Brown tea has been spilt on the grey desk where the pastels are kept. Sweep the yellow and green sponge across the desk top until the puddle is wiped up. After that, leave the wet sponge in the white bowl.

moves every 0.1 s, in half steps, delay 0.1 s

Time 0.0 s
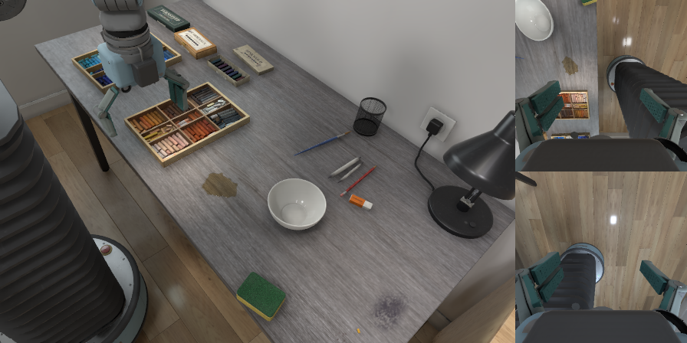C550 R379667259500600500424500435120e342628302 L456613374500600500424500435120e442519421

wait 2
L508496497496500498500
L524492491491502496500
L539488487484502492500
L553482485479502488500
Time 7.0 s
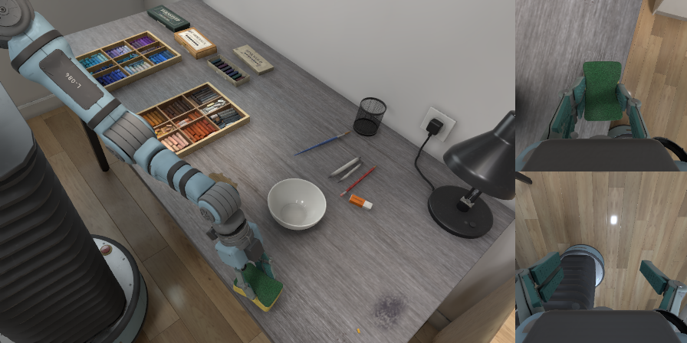C550 R379682259500600500424500435120e342643302 L509691335535591476443500418050e442636385

hold
hold
L492500516500494500500
L482500534500486500500
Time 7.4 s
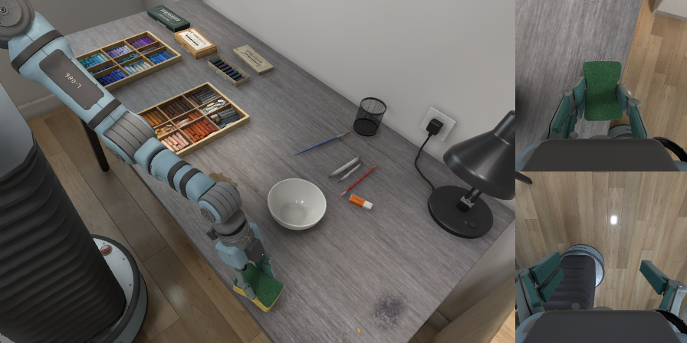C550 R379682259500600500424500435120e342643302 L509691335535591476443500418050e441637386

L473500554500476500500
L465500567500470500500
L459500580500464500500
L456502586502462501500
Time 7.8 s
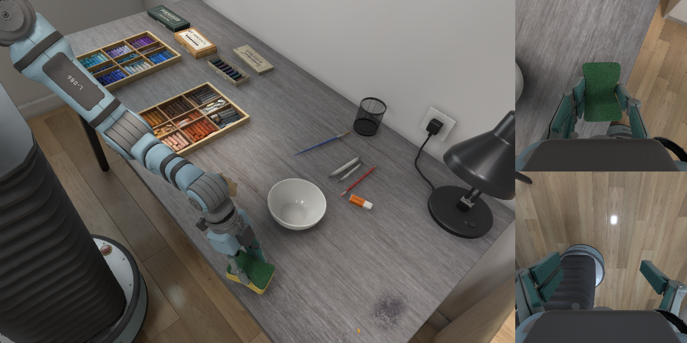C550 R379682259500600500424500435120e342643302 L503691347539590483460500409050e435646399

L457502584502462501500
L457502584501462503500
L456502586501462503500
L456502586502462501500
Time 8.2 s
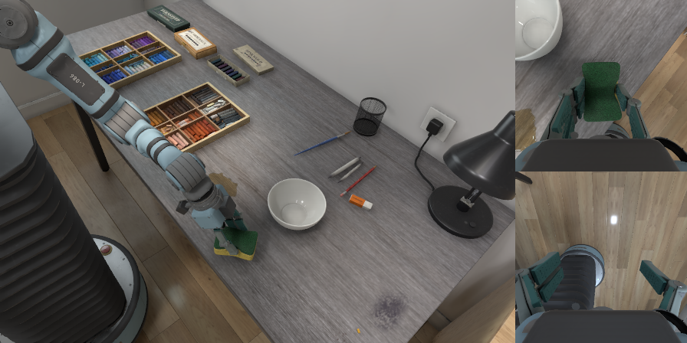C550 R379682259500600500424500435120e342643302 L494691365542590494487500401050e430649416

L459500580502462501500
L461502575502462501500
L464514569501470503500
L468526560501480503500
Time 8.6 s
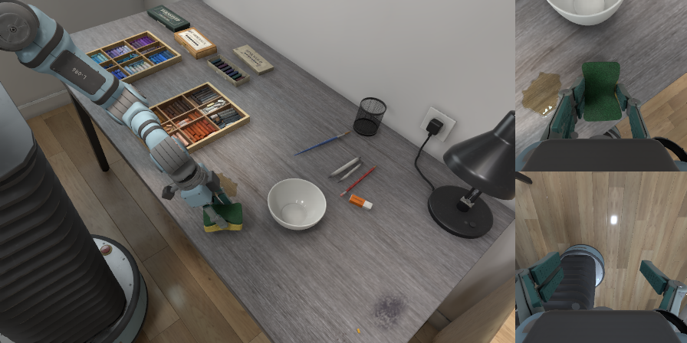C550 R379682259500600500424500435120e342643302 L485691382543590505513499401050e426647430

L479534541502488501500
L488536525502494501500
L492524527
L491510540
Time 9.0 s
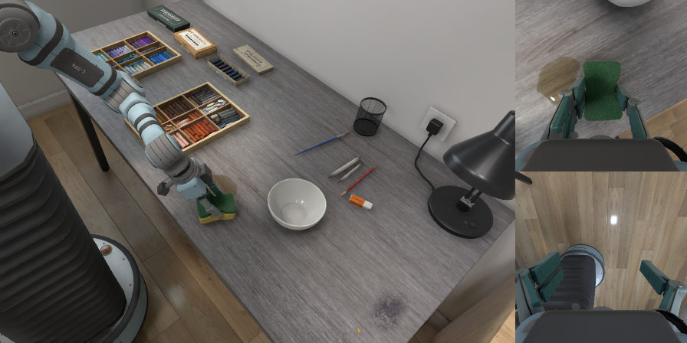C550 R379682259500600500424500435120e342643302 L481698390542591508521500402050e423646436

L489504552
R499500502 L488502559
L488502559
L489502557
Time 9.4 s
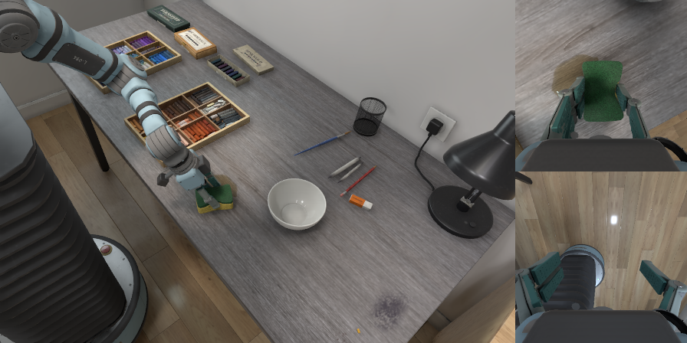C550 R379682259500600500424500435120e342643302 L479699401542590508520500402050e425637449

L489502557
L488502554
L488500554
L490500555
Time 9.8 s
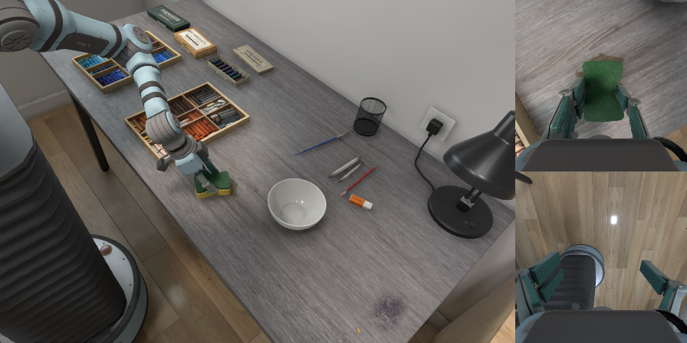C550 R379682259500600500424500435120e342643302 L476699412542591508520499402050e429622459

L499502555
L511502547
L530500529
L545500507
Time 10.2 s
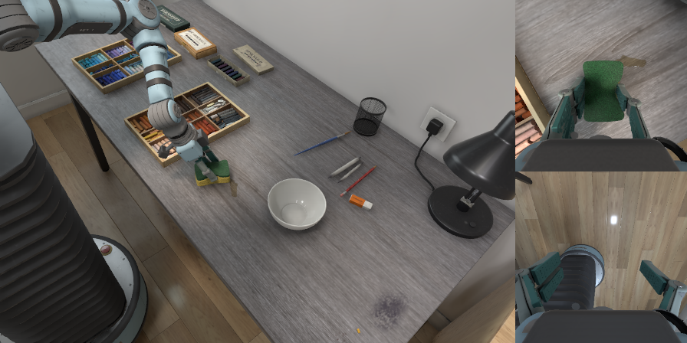C550 R378682259500600500424500435120e342643302 L477699422541591508520499402050e436609461

L538500480
L525500461
L515502448501500498500
L512502441
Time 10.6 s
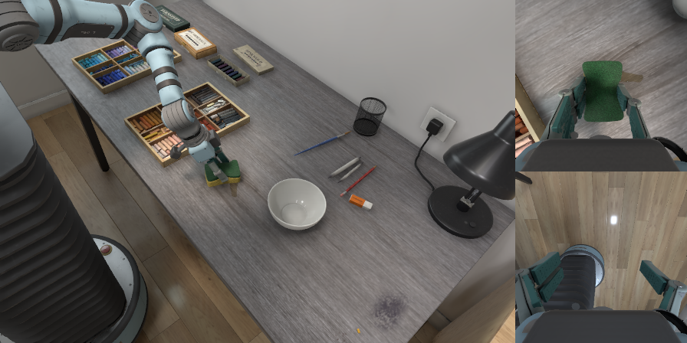C550 R379682259500600500424500435120e342643302 L484699418541591509521501402050e433621457

L510502441
L512502441
L512502441
L511498443
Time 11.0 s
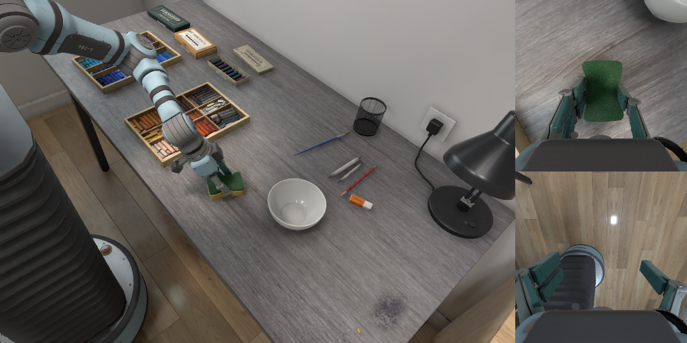C550 R378682259500600500424500435120e342643302 L487699406541591510521501402050e429635447

L510482450
L508464458
L506458472
L503462484
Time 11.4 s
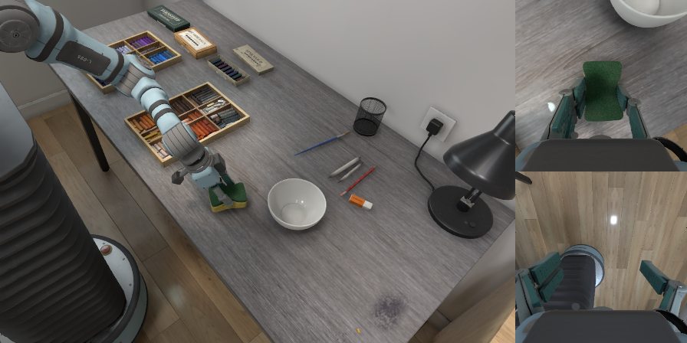C550 R379682259500600500424500435120e342643302 L489694396541591509521501402050e431639440

L501476494
hold
hold
hold
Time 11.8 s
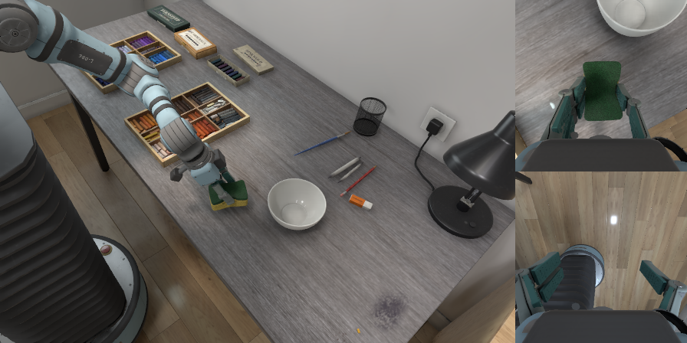C550 R379682259500600500424500435120e342643302 L489690395541591509521500402050e432638440

L512488499
L526476496
L545462494500502500500
L561454491500504500500
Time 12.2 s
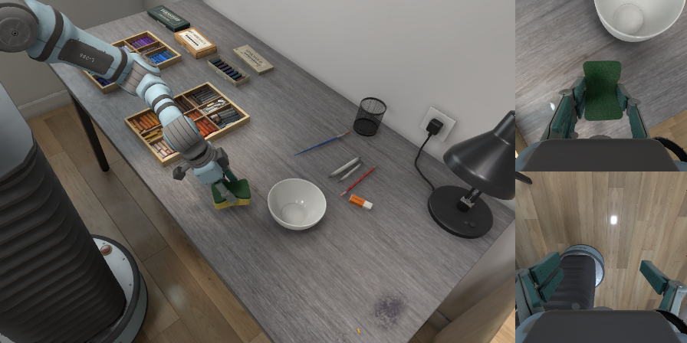C550 R379682259500600500424500435120e342643302 L493687394541591509520500402050e437635438

L576458489500504500500
L587468487498504499500
L594480486498506499500
L596490487
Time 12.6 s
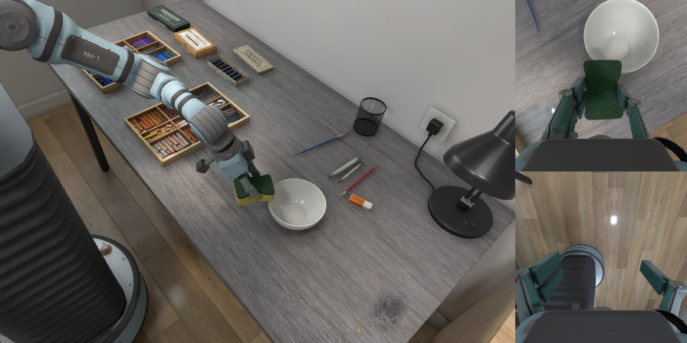C550 R379682259500600500424500435120e341643302 L510679392540591507517500402050e445633428

L592496487500504496500
L581496487500504496500
L558496489500504496500
L538498493
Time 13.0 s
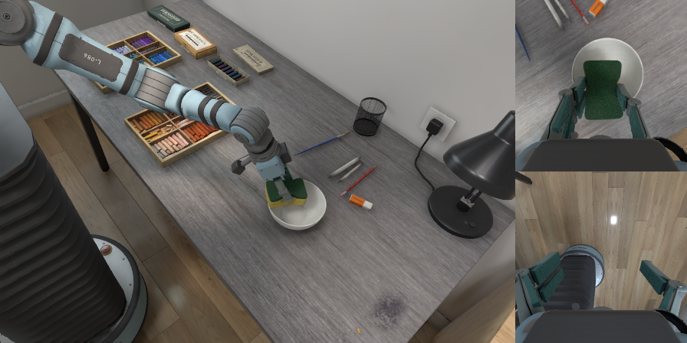C550 R379682259500600500424500435120e342643302 L530678389540591505514499401050e452628412

L521498498
L507498499
hold
hold
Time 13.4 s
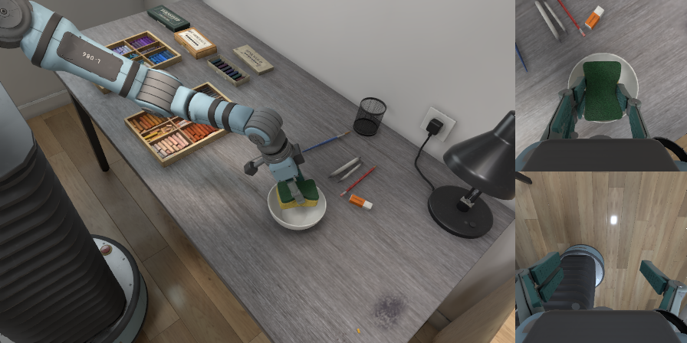C550 R379682259500600500424500435120e342643302 L532678389541591505514499401050e453627410

L500514500
L501528498
L503538497503502499500
L503544497
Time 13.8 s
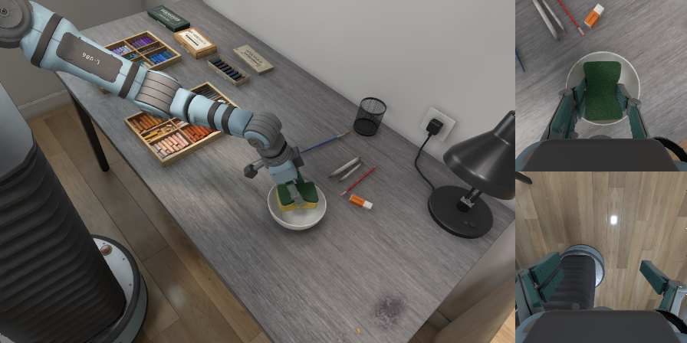C550 R379682259500600500424500435120e342643302 L533682388542591505514500401050e453628407

L503540497501500498500
L501534498
L500526500
L497520501
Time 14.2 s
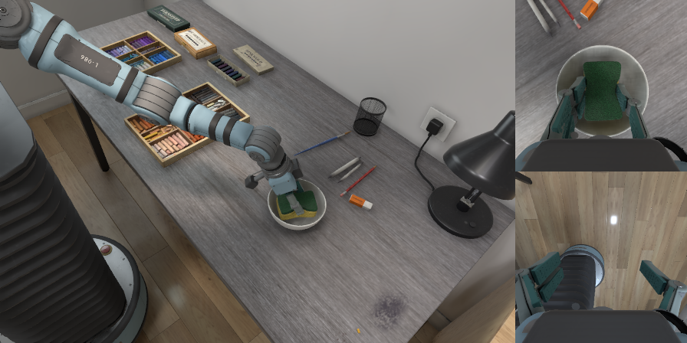C550 R379682259500600500424500435120e341643302 L533690388542590506513500401050e453628403

L497510501
L500504500
hold
hold
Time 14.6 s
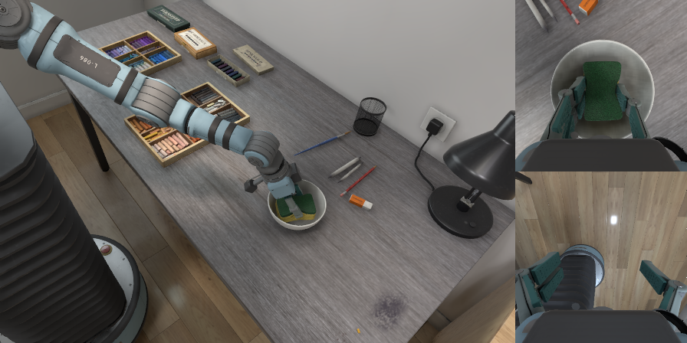C550 R379682259500600500424500435120e342643302 L533692388542590506513500401050e453628403

L500498500500500500521
hold
hold
hold
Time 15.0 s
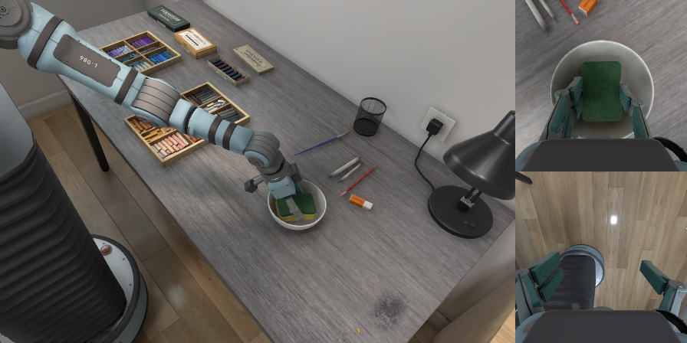C550 R379682259500600500424500435120e342643302 L533692388542590506513500401070e453628403

L500496500500500500507
L497480501
L495462502499500502512
L490442502
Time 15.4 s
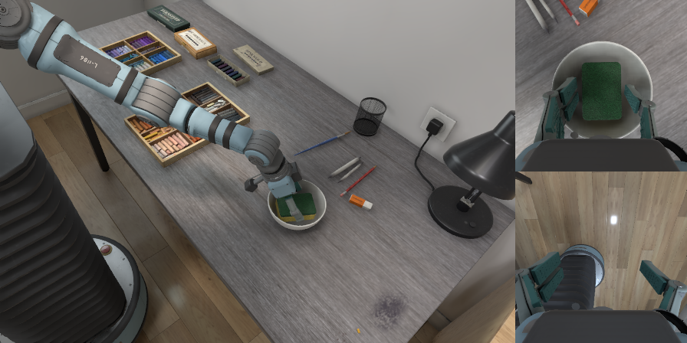C550 R379682259500600500424500435120e342643302 L533689388542590506513500401080e453628406

L483426503499500502509
L472420505
L465422504
L470438504
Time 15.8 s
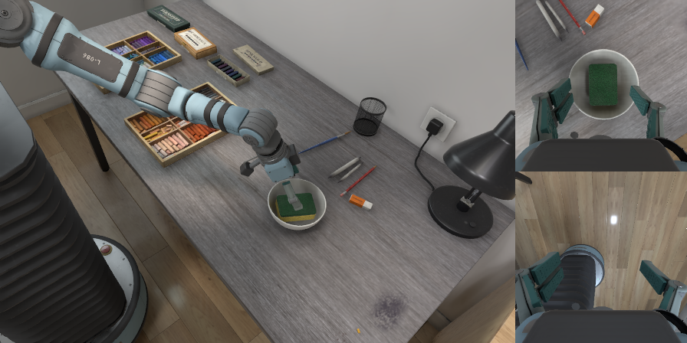C550 R379682259500600500424500435120e342643302 L528674389542590506513500401095e452628416

L479458503
L488478501
L495494502501500503503
hold
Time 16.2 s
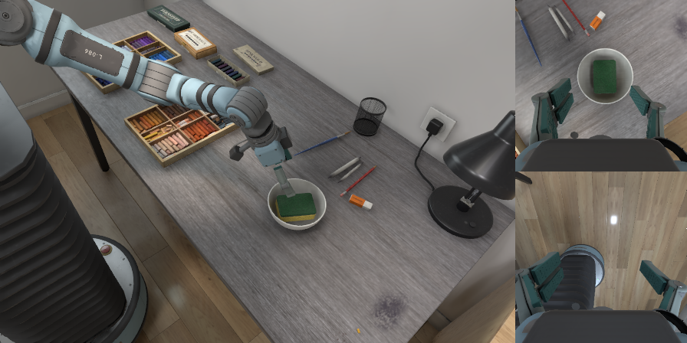C550 R379682259500600500424500435120e342643302 L524666389542591506513500401095e452627419

L500500500
hold
hold
hold
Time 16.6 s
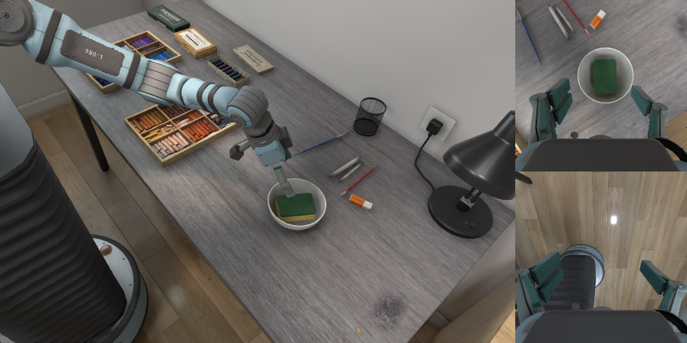C550 R379682259500600500424500435120e342643302 L524666389541591506513500401098e452627419

hold
hold
hold
hold
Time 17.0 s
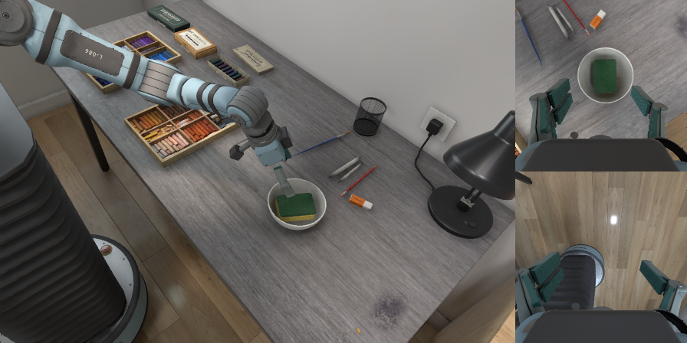C550 R379682259500600500424500435120e342643302 L524666389541591506513500401098e452627419

hold
hold
hold
hold
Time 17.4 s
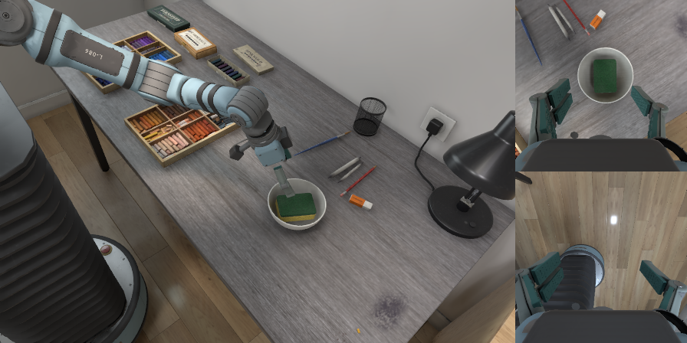C550 R379682259500600500424500435120e342643302 L524666389541591506513500401098e452627419

hold
hold
hold
hold
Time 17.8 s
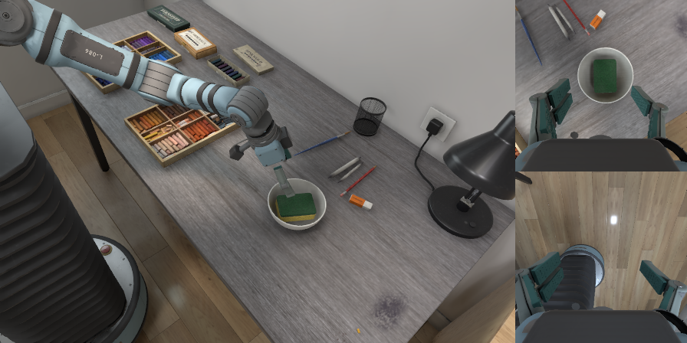C550 R379682259500600500424500435120e342643302 L524666389541591506513500401098e452627419

done
